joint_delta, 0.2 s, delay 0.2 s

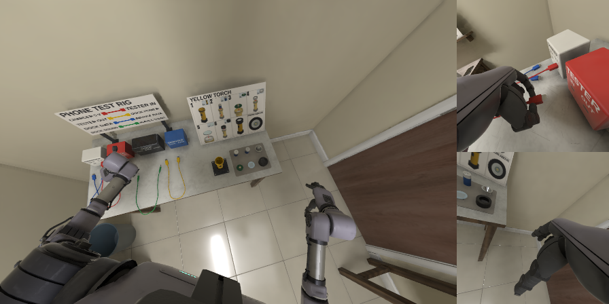R joints -18 15 121 10 -65 9, 383 -325 132, 0 0 -100, 100 0 0, 96, tips 15 -12 123, 26 105 124, 5 106 125, -16 106 122, -40 102 103. L joints -20 41 83 8 -83 140, 232 659 53, 15 12 -98, 66 -75 1, 3, tips 15 -34 107, 22 -59 110, 5 -45 62, -12 -43 55, -28 -40 51. Torso joints 589. Base. Head 17 69. Camera 214 17 876, 35 11 -93, 30 -96 0

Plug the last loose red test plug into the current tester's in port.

R500498500499500499500t500500500 L534477428483533492497t505479489i499521484m500500500r500501501l500500500 B500500500
